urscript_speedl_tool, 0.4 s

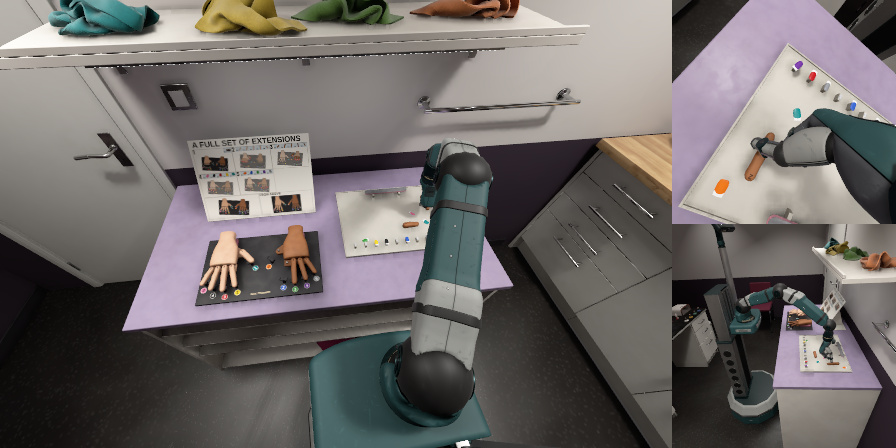R 344 734 703, 5 80 60, -7 60 -80, 0, tips 56 41 118, 21 47 121, 6 40 64. Base. Head -9 52. Camera 781, 0 78 62, 100 0 0

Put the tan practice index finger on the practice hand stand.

speedl(in_tool([0.003, 0.034, 0.045, 0.00, -0.01, -0.01]), a=5)
rq_move(255)
set_thumb([0.000, 0.000, 0.000])
set_index([0.000, 0.000, 0.000])
set_middle([0.000, 0.000, 0.000])
set_base([0.000, 0.000, 0.000])
set_head([0.00, 0.00])
